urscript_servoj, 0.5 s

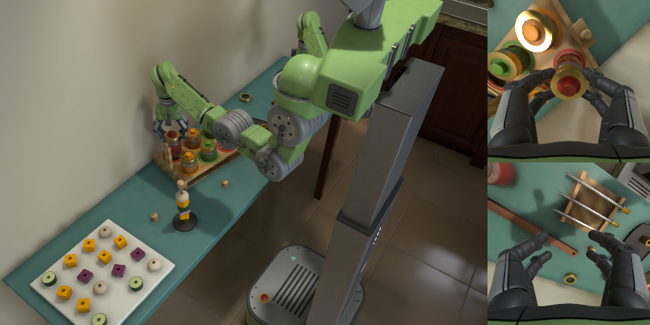R joints 41 -15 83 43 122 145 -37, 402 -475 139, -1 0 -100, -47 88 0, 60, tips 18 -38 147, 18 38 147, -18 38 147, -18 -38 146. L joints -7 13 65 27 49 -133 -84, 592 134 137, 0 0 -100, 77 64 0, 38, tips 20 26 145, 18 -27 145, -18 -27 145, -18 27 145. Torso joints 760. Base. Camera -254 931 1131, 39 -59 -70, -82 -58 3
servoj([0.7100, -0.2591, 1.4446, 0.7569, 2.1225, 2.5342, -0.6382]) # right
rq_move(134) # right
set_thumb([0.018, -0.038, 0.147]) # right
set_index([0.018, 0.038, 0.147]) # right
set_middle([-0.018, 0.038, 0.147]) # right
set_ring([-0.018, -0.038, 0.146]) # right
servoj([-0.1218, 0.2271, 1.1424, 0.4675, 0.8580, -2.3241, -1.4664]) # left
rq_move(179) # left
set_thumb([0.020, 0.026, 0.145]) # left
set_index([0.018, -0.027, 0.145]) # left
set_middle([-0.018, -0.027, 0.145]) # left
set_ring([-0.018, 0.027, 0.145]) # left
set_torso([0.760])
set_base([0.000, 0.000, 0.0000])

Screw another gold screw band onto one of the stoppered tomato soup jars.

servoj([0.7107, -0.2602, 1.4448, 0.7577, 2.1230, 2.5339, -0.6384]) # right
rq_move(133) # right
set_thumb([0.018, -0.039, 0.147]) # right
set_index([0.018, 0.039, 0.147]) # right
set_middle([-0.018, 0.037, 0.147]) # right
servoj([-0.1217, 0.2203, 1.0369, 0.5123, 0.7820, -2.2062, -1.5437]) # left
rq_move(209) # left
set_thumb([0.018, -0.006, 0.131]) # left
set_index([0.018, 0.018, 0.121]) # left
set_middle([-0.018, 0.018, 0.122]) # left
set_ring([-0.018, -0.018, 0.122]) # left
set_base([0.000, 0.000, 0.0001])
